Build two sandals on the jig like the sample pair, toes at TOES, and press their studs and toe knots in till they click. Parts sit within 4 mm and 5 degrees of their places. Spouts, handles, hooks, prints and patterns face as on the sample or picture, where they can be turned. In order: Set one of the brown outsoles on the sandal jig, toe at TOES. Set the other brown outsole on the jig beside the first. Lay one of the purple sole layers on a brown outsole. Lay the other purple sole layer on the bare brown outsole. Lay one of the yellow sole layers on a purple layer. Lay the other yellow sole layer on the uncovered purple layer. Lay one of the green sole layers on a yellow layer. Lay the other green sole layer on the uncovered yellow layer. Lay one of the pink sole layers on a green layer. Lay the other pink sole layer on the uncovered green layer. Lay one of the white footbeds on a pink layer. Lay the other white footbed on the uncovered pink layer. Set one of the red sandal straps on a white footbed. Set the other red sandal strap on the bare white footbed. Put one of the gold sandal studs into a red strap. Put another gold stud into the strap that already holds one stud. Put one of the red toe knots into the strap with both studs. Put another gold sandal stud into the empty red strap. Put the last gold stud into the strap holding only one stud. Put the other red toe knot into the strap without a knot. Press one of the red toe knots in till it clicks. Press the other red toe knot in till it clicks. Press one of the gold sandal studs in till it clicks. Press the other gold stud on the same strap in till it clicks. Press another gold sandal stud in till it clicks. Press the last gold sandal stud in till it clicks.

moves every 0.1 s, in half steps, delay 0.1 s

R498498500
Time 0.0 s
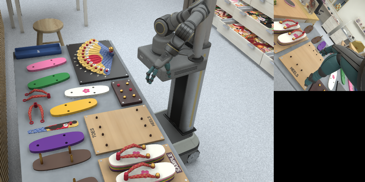C537 R534686525500600500413500451081t513490603i518589604m503590605e582644614

R498494500
R498480502e500482500
R498462502e500464500
R498444502e500448500
R498438500e500442500
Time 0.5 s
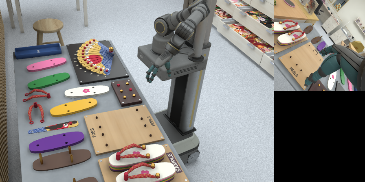C537 R534682525500600500413500451081t513490603i518589604m503590605e582640614

R498442500e500442498
R496458501e502454500
hold
hold
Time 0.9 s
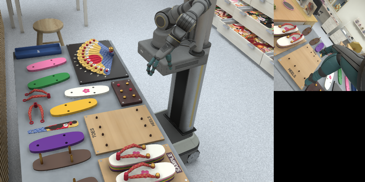C537 R534674525500600500413500451081t513490603i518589604m503590605e582633613

hold
hold
hold
B504504498
B512511495
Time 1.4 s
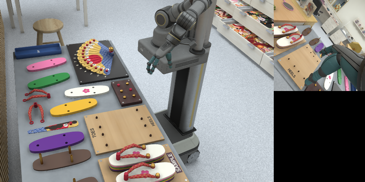C537 R533674525500600500413500451081t513490603i518589604m503590605e582632613

B521519491
R495502495 B529526487
B537533484
B543538481
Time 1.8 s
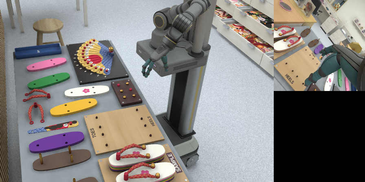C537 R526674514500600500411500454081t513490603i518589604m503590605e575632598

B548542479
B551545477
B553547477
B553547477
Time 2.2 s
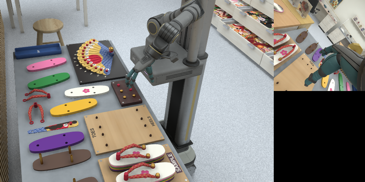C537 R508674491500600500409500459081t513490603i518589604m503590605e562632572

B552545477
B549542478
B544539481
B537534484
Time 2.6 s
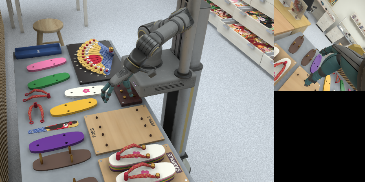C537 R487674469500600500406500465081t513490603i518589604m503590605e547632547

B530527487
B522520490
B514512494
hold
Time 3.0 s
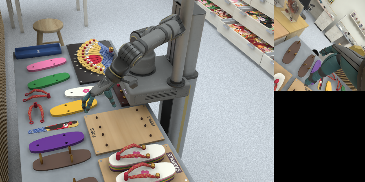C537 R476674458500600500405500468081t513490603i518589604m503590605e541632537

hold
hold
hold
hold
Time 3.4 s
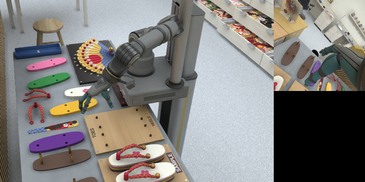C537 R475673457500600500405500468081t513490603i518589604m503590605e540632535

hold
hold
R490510504500490500500
R481520505500480500500
R469534507500466500500
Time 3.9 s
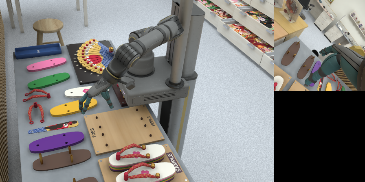C537 R475674457500600500405500468081t513490603i518589604m503590605e539632535

R461540509500458500500
R455546510500452500500
R453548510498450500500
R453550510498450500500
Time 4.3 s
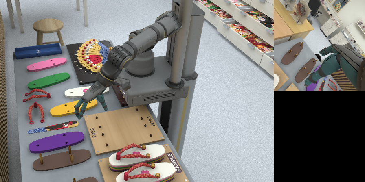C537 R470680458500600501414500450081t513490603i518589604m503590605e537628537

R455550510498450500500
R455550512500450500500
R455550512500450500500
R455548512498448500500
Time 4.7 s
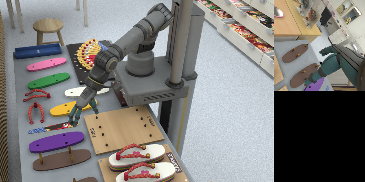C537 R463689459500600500433500426081t513490603i518589604m503590605e524621540

R455548510498448500500e417490504
R455546510498448500500e422500497
R455548510498450500500e429510489
R455548510498450500500e431518485
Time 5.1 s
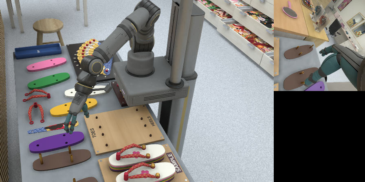C537 R456697461500600500455500411081t513490603i518589604m503590605e512621540

R453548510498448500500e436526480
R453548510498448500500e439534474
R453548510498448500500e442542469
R455550512498448500500e444550467
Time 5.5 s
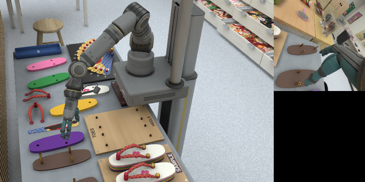C537 R449704462500600500480500402081t513490603i518589604m503590605e502625536

R455552512498448500500e445558464
R455558512498448500500e447570462
R455564510498450500500e449582460
R457576509498452500500e451596460
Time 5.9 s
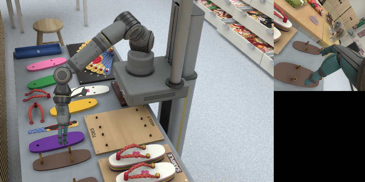C537 R442713463500600499508499400081t513490603i518589604m503590605e494635530

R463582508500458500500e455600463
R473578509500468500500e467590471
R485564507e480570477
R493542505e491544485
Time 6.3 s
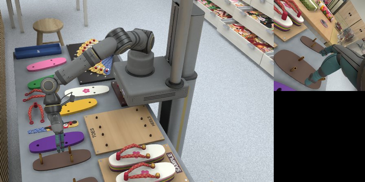C537 R437725464501600499529499404081t513490603i518589604m503590605e488649525

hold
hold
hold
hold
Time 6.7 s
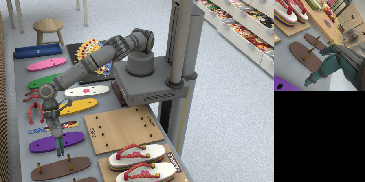C537 R436729464501600499531499405081t513490603i518589604m503590605e488652525

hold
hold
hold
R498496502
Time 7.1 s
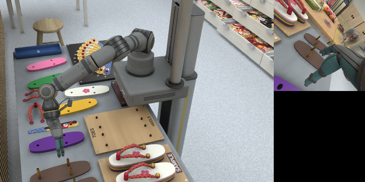C537 R436729464500600499531499405081t513490603i518589604m503590605e488652524

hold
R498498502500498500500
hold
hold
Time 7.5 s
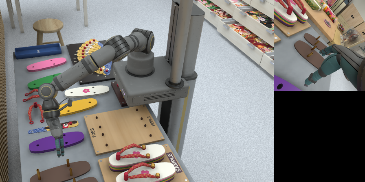C537 R436728464500600499531499405081t513490603i518589604m503590605e488652525

hold
hold
B502504500
B507515500
B513528500
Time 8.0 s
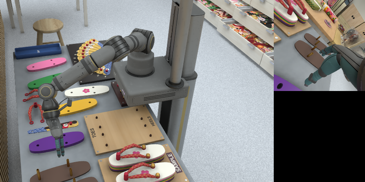C537 R436728464500600499532499405081t513490603i518589604m503590605e487652524

B517536500
B516534500
R498498502 B511523500
hold
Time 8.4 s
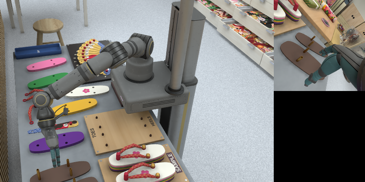C537 R434729448501600499532499405081t513490603i518589604m503590605e485652508

hold
hold
hold
hold
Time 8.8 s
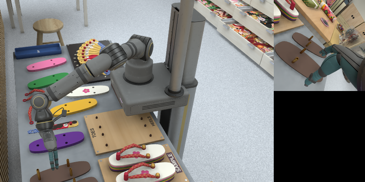C537 R434728448500600499532499405081t513490603i518589604m503590605e485652508

hold
hold
R512502496500494500500
R523508490500490500500e516514489
R530524487498486500500e516524485
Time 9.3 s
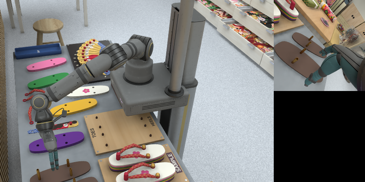C537 R435729448500600499533499406081t513490603i518589604m503590605e486652508

R529542489498488500500
R521558492
R512568498
R504568499500498500500
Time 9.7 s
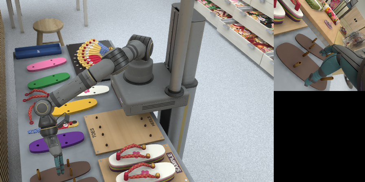C537 R439735446500600498539498408081t513490603i518589604m503590605e487657506

R500562502
R498550502
R498536502
R498522502
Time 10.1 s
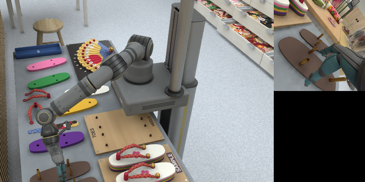C537 R439745446500600499539499408081t513490603i518589604m503590605e485663505

hold
hold
hold
hold
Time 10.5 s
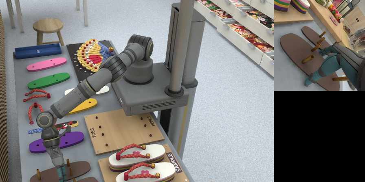C537 R439747446500600499539498408081t513490603i518589604m503590605e485664505

Rt500505501i500495501m500495500
hold
Ri500494501m500495500
Rt500506500i500495500m500495500
Rt500506500i500497500m500495500
Rt500501500i500501500m500495500
Rm500499500
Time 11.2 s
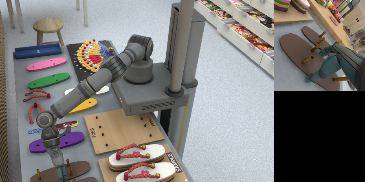C537 R439747446500600499539498408074t513496604i518583605m503583605e485664505

Rt500506501i500495501m500498500
Rt500510501
Rt500509501
hold
Rt500507501i500495501m500497501
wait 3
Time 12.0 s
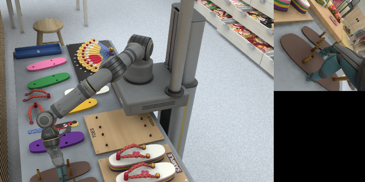C537 R439747446500600498539498408070t513499605i518581606m503582606e485664505

hold
R500490502
R500474502
R500448500
R500420500
R500394502
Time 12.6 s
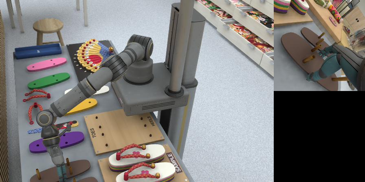C537 R439743446500600499539498408069t513499605i518581606m503581606e487660505

R501378506
R510374521
R519382543500502500500e553418512
R535404573500506500500e568412517
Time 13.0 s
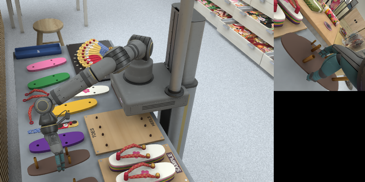C537 R440725447500600498539498408069t513500605i518580606m503581606e492649507

R547438602500508500500
R556468618500508498500
R559490622502508498500
R552502607502506498500
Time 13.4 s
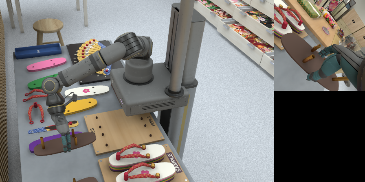C537 R447715461500600498535498407068t513500605i518580606m503581606e503635511

R540512583
R525514555
R512510533502502500500
R505504515
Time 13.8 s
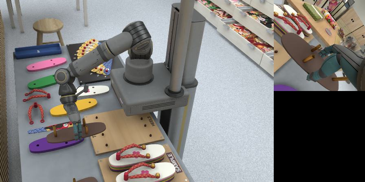C537 R453716473500600498533498406068t513500605i518580606m503581606e507631514

hold
hold
hold
hold
hold
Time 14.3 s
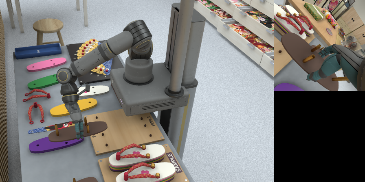C537 R454717474500600499533499405068t513500605i518580606m503581606e507630514

B498498500
B490493500
B480486500
B469478500
B460471500
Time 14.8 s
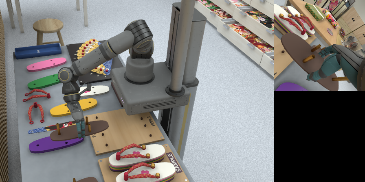C537 R456717478501600499533499405068t513500605i518580606m503581606e510630518

B452466500
B448463500
B445461500
B445461500
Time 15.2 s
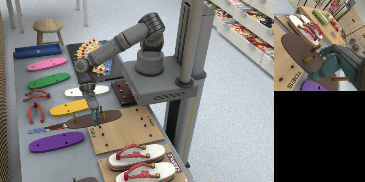C537 R471717499500600499533499405068t513500605i518580606m503581606e527630542

B448463501
B453466501
B460471500
B468477500
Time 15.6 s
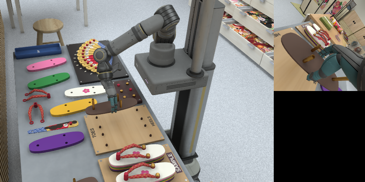C537 R487717520500600499533499406068t513500605i518580606m503581606e541630561

B478485500
B489493500
hold
hold
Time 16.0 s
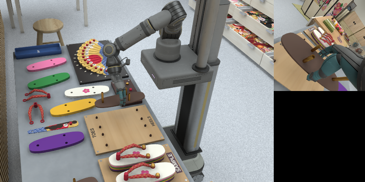C537 R492716527500600499533499406068t513500605i518580606m503581606e546630567

hold
hold
hold
hold
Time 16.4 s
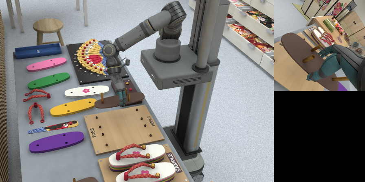C537 R492717527500600499533499406068t513500605i518580606m503581606e546630567

R498514502
R498530502
R498546502498500502500
R498554500
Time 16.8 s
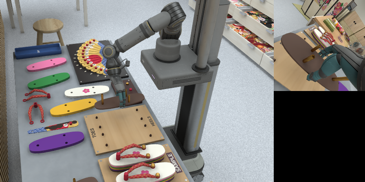C537 R492720527500600499533499406068t513500605i518580606m503581606e545632565

R498558500
R498560500498500502500
R498562500498500502500
R498562502498500502500
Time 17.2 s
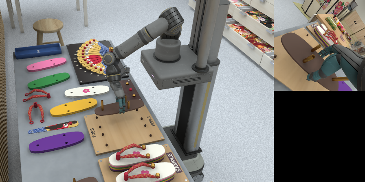C537 R492728527499600498533498406068t513500605i518580606m503581606e543635563

R498560502498500502500
R498558502
R498548500
R498538500
